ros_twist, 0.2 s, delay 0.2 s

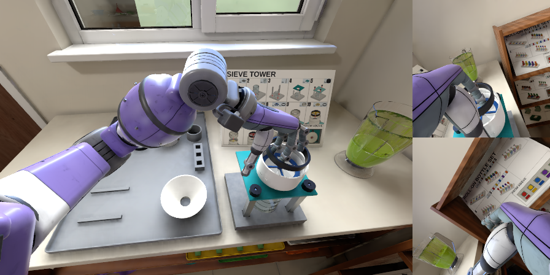R 264 -315 94, 98 21 0, 21 -98 0, 96, tips 15 -12 123, 21 106 124, 4 106 125, -13 107 122. L 427 -16 236, -8 -31 -95, -65 74 -19, 89, tips 16 26 117, 20 -48 122, 3 -108 123, -11 -48 117. Base. Head 24 43. Camera 173 34 501, 66 30 -69, 41 -91 0

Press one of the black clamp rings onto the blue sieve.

right_twist: {linear: {x: 0.000, y: 0.000, z: 0.000}, angular: {x: 0.00, y: 0.00, z: 0.00}}
right_gripper: {position: 0.096}
right_thumb: {thumb_x: 0.000, thumb_y: 0.000, thumb_z: 0.000}
right_index: {index_x: 0.000, index_y: 0.000, index_z: 0.000}
right_middle: {middle_x: 0.000, middle_y: 0.000, middle_z: 0.000}
right_ring: {ring_x: 0.000, ring_y: 0.000, ring_z: 0.000}
left_twist: {linear: {x: 0.003, y: -0.004, z: -0.038}, angular: {x: -0.04, y: 0.20, z: 0.09}}
left_gripper: {position: 0.090}
left_thumb: {thumb_x: 0.000, thumb_y: 0.000, thumb_z: 0.000}
left_index: {index_x: 0.000, index_y: 0.000, index_z: 0.000}
left_middle: {middle_x: 0.012, middle_y: 0.000, middle_z: 0.001}
left_ring: {ring_x: 0.000, ring_y: 0.000, ring_z: 0.000}
cmd_vel: {linear: {x: 0.000, y: 0.000}, angular: {z: 0.00}}
head: {pan: 0.00, tilt: 0.00}
